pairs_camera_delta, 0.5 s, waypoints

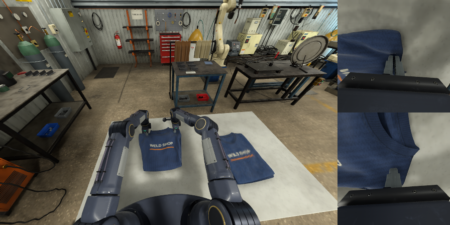R 52 163 985, 0 74 67, -11 -66 74, 0. L -187 181 966, 0 75 66, -11 -66 74, 5. Base. Camera 1607, 0 -73 -68

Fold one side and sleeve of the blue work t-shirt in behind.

R: position x=+0 y=-10 z=-6 rotation rx=+0.0 ry=-0.1 rz=+0.1 grip=+16 | L: position x=+0 y=+3 z=+1 rotation rx=-0.1 ry=+0.1 rz=+0.1 grip=-5 | base forward=+0 left=+0 turn_left=+0.0
